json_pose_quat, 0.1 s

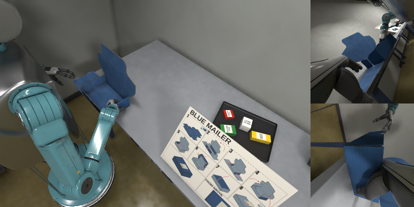R 386 -108 805, 71 -1 -70, 2 100 1, 6, tips 12 38 124, 21 59 124, 4 59 125. L 250 280 816, 45 -39 -80, -59 55 -59, 96, tips 15 12 123, 21 -104 125, 4 -106 125. Base. Camera 98 -679 1622, 42 45 -79, 74 -68 1
{"right": {"position": [0.386, -0.108, 0.805], "rotation": [0.384, 0.013, 0.923, -0.001], "gripper": 0.006, "thumb": [0.012, 0.038, 0.124], "index": [0.021, 0.059, 0.124], "middle": [0.004, 0.059, 0.125]}, "left": {"position": [0.250, 0.280, 0.816], "rotation": [0.137, -0.381, 0.870, -0.282], "gripper": 0.096, "thumb": [0.015, 0.012, 0.123], "index": [0.021, -0.104, 0.125], "middle": [0.004, -0.106, 0.125]}, "base": [0.000, 0.000, 0.000]}

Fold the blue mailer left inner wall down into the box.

{"right": {"position": [0.386, -0.110, 0.792], "rotation": [0.398, 0.006, 0.917, -0.004], "gripper": 0.000, "thumb": [0.016, 0.048, 0.120], "index": [0.021, 0.058, 0.124], "middle": [0.005, 0.056, 0.124]}, "left": {"position": [0.232, 0.284, 0.793], "rotation": [0.176, -0.426, 0.830, -0.314], "thumb": [0.015, 0.011, 0.123], "index": [0.021, -0.105, 0.124], "middle": [0.004, -0.107, 0.125]}}
